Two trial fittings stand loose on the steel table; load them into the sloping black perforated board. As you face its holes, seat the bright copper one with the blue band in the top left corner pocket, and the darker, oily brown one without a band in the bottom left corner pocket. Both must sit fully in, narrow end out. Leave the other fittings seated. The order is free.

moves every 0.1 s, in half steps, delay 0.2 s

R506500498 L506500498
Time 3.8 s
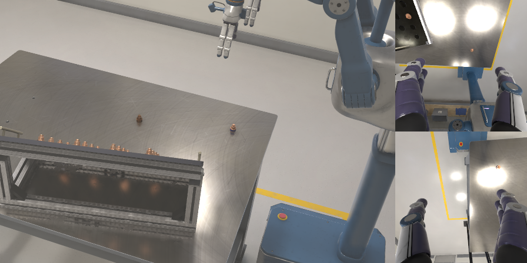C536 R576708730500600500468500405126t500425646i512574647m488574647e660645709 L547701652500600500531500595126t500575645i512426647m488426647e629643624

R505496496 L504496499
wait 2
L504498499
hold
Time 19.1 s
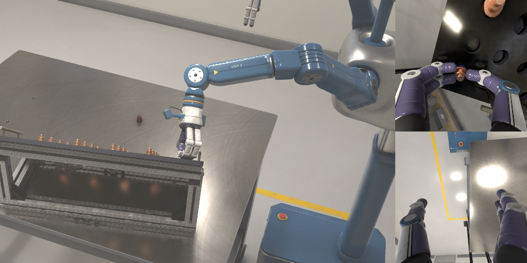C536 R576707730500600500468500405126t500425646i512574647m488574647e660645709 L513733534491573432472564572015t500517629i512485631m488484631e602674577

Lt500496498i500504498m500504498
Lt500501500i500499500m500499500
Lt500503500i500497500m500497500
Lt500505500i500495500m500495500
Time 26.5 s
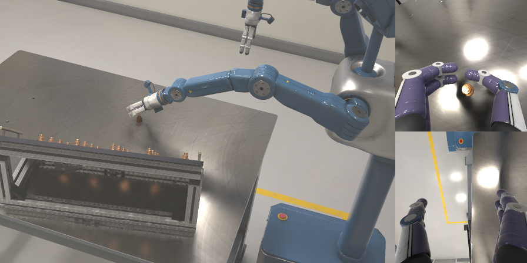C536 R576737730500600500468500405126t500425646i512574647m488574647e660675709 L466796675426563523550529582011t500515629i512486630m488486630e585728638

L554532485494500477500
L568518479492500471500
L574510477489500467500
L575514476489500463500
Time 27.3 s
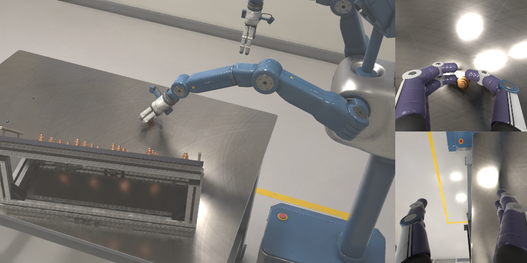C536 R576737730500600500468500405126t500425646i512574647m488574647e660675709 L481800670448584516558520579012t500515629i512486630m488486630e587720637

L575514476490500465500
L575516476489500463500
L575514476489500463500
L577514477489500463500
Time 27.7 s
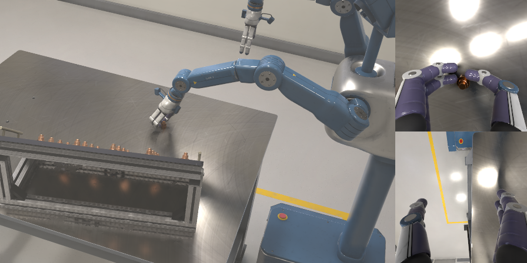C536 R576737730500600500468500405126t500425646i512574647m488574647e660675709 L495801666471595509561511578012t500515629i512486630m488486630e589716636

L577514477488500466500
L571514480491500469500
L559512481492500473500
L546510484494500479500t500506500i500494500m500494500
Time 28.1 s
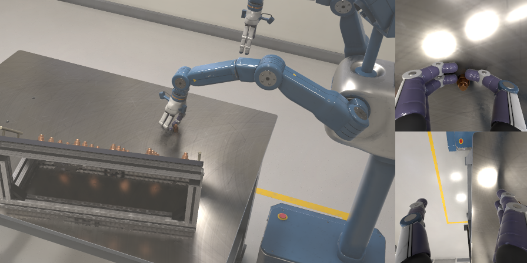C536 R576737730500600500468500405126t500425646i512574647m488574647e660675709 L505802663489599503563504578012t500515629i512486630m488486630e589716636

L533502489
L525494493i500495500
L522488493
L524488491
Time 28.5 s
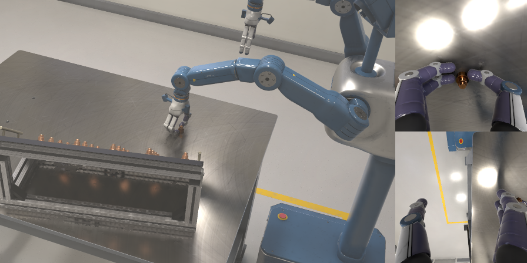C536 R576738730500600500468500405126t500425646i512574647m488574647e660675709 L511801661499600500563500578022t500521629i512481631m488481631e589715636

L525492490
L527498492500500500500
L521500494
hold
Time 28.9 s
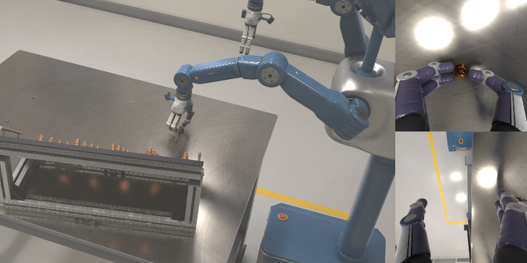C536 R576737730500600500468500405126t500425646i512574647m488574647e660675709 L514800660500600500563500578024t500521629i512480631m488480631e591711636

hold
hold
hold
hold
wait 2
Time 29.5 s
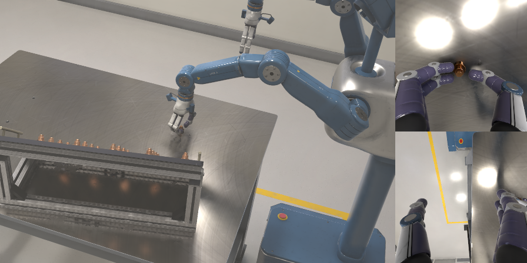C536 R576737730500600500468500405126t500425646i512574647m488574647e660675709 L515800660500600500563500578024t500521629i512480631m488480631e591710635

hold
L502502499
L499506498t500494500i500505500m500505500
L500506497
Lt500495500i500505500m500505500
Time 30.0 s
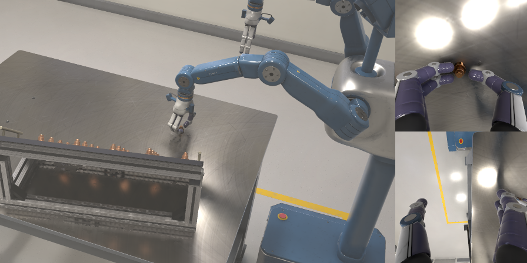C536 R576737730500600500468500405126t500425646i512574647m488574647e660675709 L514800660500600500563500578023t500521629i512480631m488480631e591711636

Lt500501500i500501500m500501500
Lt500496497i500504497m500505497
Lt500490494i500509495m500509495
Lt500485490i500513492m500513492
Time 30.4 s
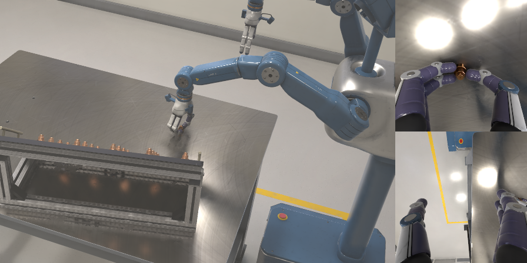C536 R576737730500600500468500405126t500425646i512574647m488574647e660675709 L514801660500600500563500578015t500517629i512484631m488484631e590712636

hold
Lt500483489i500515492m500515492
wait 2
L506496498
L507494499
L507492499
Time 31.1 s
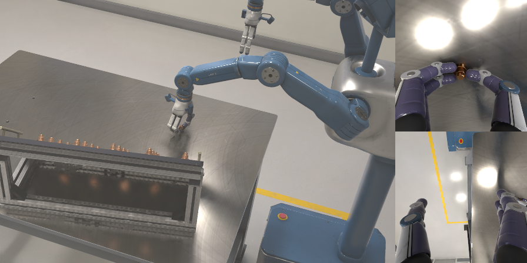C536 R576737730500600500468500405126t500425646i512574647m488574647e660675709 L514801660500600500563500578015t500517629i512484631m488485631e590712636

L506488498
L508472497t500484490i500514493m500514493
L508456494498500501500
L508442478494496505500t500485490i500513493m500513493
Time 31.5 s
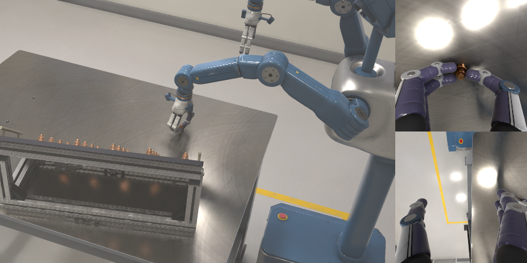C536 R576738730500600500468500405126t500425646i512574647m488574647e660675709 L514798660500600500563500578015t500517630i512485631m488485631e591711635

L509438457486494508500t500486490i500512493m500512493
L509444434480490513500t500487491i500511494m500511494
L510454416475486517500t500487492
L509462409471484518500i500510494m500510494
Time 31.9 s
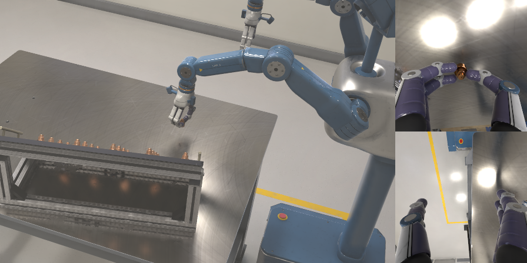C536 R576738730500600500468500405126t500425646i512574647m488574647e660675709 L514787652495600492560510580014t500517630i512485631m488485631e595702633

L509464406469484519500
L508464407469484519500t500488492i500510495
L508464407469484519500
L508466407469484519500
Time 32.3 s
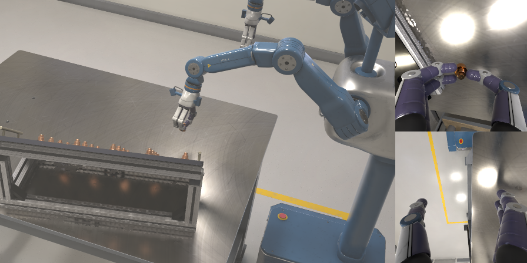C536 R576738730500600500468500405126t500425646i512574647m488574647e660675709 L515780633484595472548532581014t500517630i512485631m488485631e601693627

L508466407469484519500
L508468404469482519500
L511476404471484518500
L513496413477488513500
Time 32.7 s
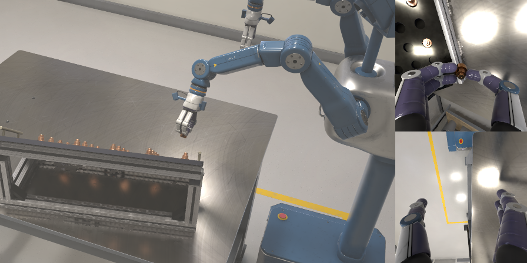C536 R576737730500600500468500405126t500425646i512574647m488574647e660675709 L515774617477586454535551578014t500517630i512485631m488485631e604689622

L514516425485492510500
L514526443
L512526460
L510516477
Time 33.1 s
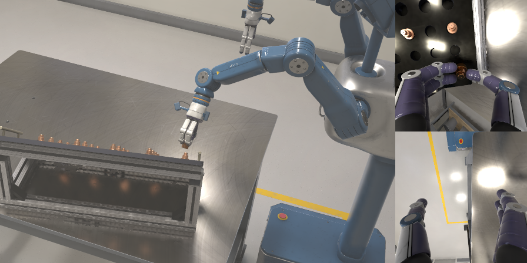C536 R576737730500600500468500405126t500425646i512574647m488574647e660675709 L517775599473577442525564573014t500517630i512485631m488485631e604688612

hold
hold
hold
hold
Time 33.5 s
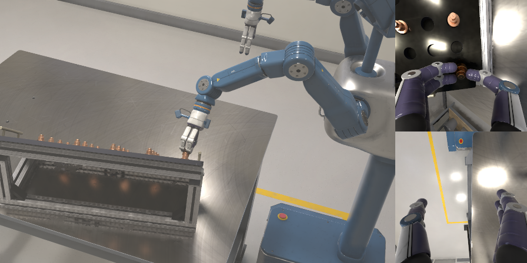C536 R576738730500600500468500405126t500425646i512574647m488574647e660675709 L517778597473577441525564573014t500517630i512485631m488485631e604689610

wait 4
L506498495
hold
hold
hold
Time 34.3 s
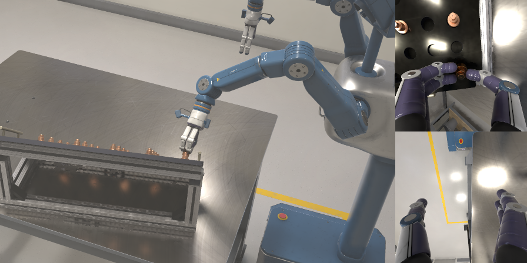C536 R576738730500600500468500405126t500425646i512574647m488574647e660675709 L517778597473577441525564573014t500517630i512485631m488485631e604689610

L508502491
L509508485499498498500
L511510481
L509508483
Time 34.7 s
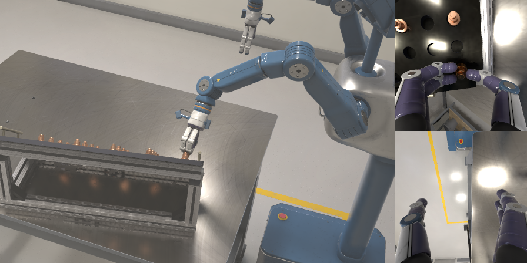C536 R576738730500600500468500405126t500425646i512574647m488574647e660675709 L518779595474577441525564573014t500517630i512485631m488485631e604689609

L508504488
L508500494500498500500
hold
hold
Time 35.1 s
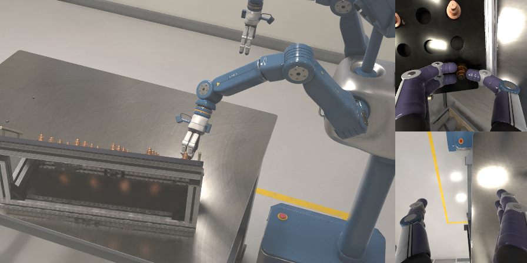C536 R576738730500600500468500405126t500425646i512574647m488574647e660675709 L519780593474577441525564573014t500517630i512485631m488485631e603690607

hold
L505500493
L507502492501500502500
L507504492
L507502492
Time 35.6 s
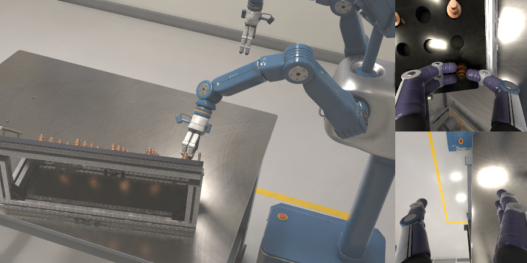C536 R576738730500600500468500405126t500425646i512574647m488574647e660675709 L519781593475577441524564573014t500517630i512485631m488485631e603690606

L507502492
L505502491498496497500
L504502492497490490500
L501504492495484484500
